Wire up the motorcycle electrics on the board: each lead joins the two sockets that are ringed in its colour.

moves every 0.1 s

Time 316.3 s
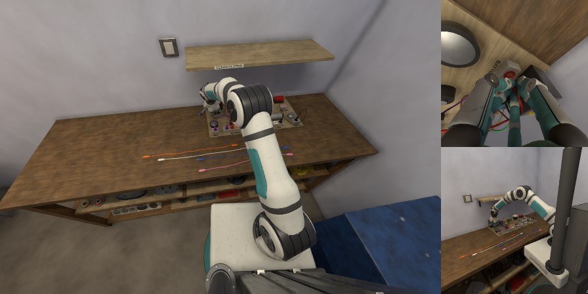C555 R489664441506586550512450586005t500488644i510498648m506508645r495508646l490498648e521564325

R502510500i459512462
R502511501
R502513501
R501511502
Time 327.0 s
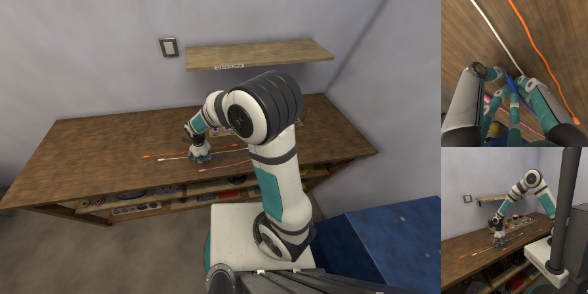C555 R476677353503600501598497518028t500463646i512497649m509512647r492512647l488497649e520541296

R501490500
R501487499
R501486499
R501487499
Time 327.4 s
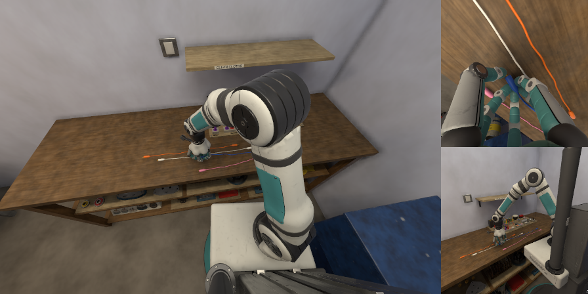C555 R476672353503600501598497518027t500464646i512496649m509512647r493511647l489496648e521540294

R501491499
hold
hold
hold
Rt500504502i494501497r498501500
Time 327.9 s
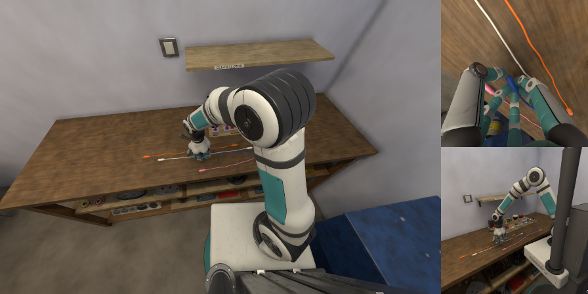C555 R476670353503600501598497518027t500464646i512496649m509512647r493511647l489496648e522539293

Ri492501496m499500499
Rt500504502m498499499r497501500
Rt500505501
Rt500504502i491501496m498499499r501500500l508501496
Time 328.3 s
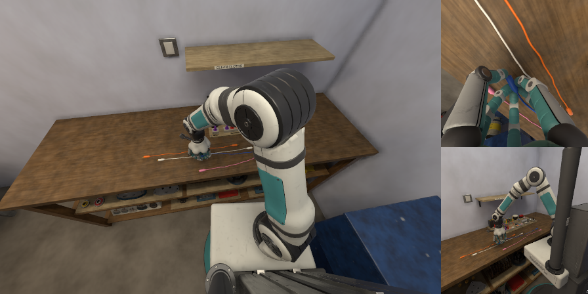C555 R476670353503600501598497518025t500468649i512497649m508512647r490512647l488497649e522539293

Rt500504502i491500496
hold
hold
hold
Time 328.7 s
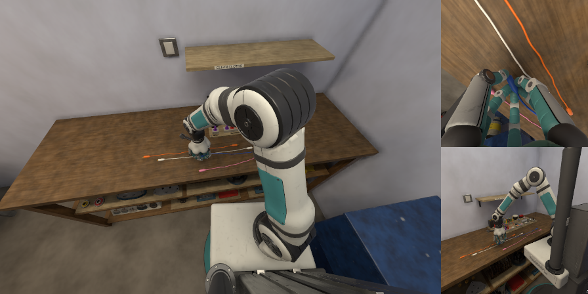C555 R476670353503600501598497518023t500470651i512497649m507512646r492512647l488497649e522539293

hold
Rt500515494i495500497m502500501r500499500
Rt500516494i493500497m503499501
Rt500516493i492500496m504499501
Rt500515492i491499496m501499500
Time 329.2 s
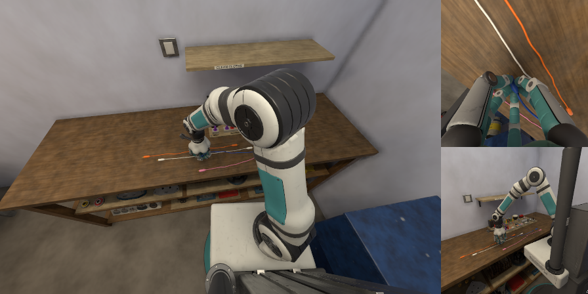C555 R476670353503600501598497518016t500481647i512497649m509512647r492512647l489498648e522539293

Rt500513493i491498496m499500500
Rt500509495i490497496
hold
hold
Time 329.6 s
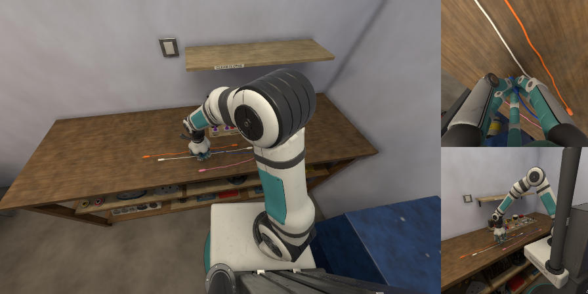C555 R476670353503600501598497518011t500489643i512497649m509512648r491512647l488498648e522539293

hold
hold
R501496500t500493504i495501498m496496499l504499498
R501494500m495495499
R501491500t500495503i493502497m498498499r501498499l506500498
